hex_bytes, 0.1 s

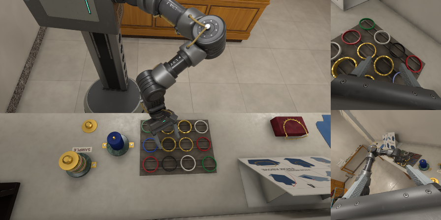R -288 251 477, 87 42 -26, -44 40 -81, 110. L 78 705 214, 37 74 -56, -84 0 -55, 78. Base. Camera 765, 8 89 45, 100 -9 0

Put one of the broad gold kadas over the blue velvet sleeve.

8008008008008008000007DE7FD83A80080080049E800800800
